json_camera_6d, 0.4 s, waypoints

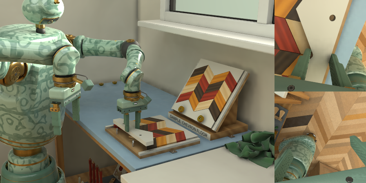R -211 96 1116, 0 96 29, -29 27 -92, 110. L -20 143 1465, 0 96 28, -87 14 -47, 36. Base. Camera 628, 0 -96 -29
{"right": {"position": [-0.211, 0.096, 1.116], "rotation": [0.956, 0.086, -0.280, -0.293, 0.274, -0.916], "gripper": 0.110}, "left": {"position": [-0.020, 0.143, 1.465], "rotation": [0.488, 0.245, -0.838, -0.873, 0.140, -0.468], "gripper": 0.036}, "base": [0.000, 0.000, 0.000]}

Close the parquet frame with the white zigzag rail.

{"right": {"position": [-0.211, 0.096, 1.116], "rotation": [0.956, 0.085, -0.280, -0.293, 0.273, -0.916], "gripper": 0.110}, "left": {"position": [-0.047, 0.146, 1.475], "rotation": [0.488, 0.248, -0.837, -0.873, 0.138, -0.468], "gripper": 0.024}, "base": [0.000, 0.000, 0.000]}
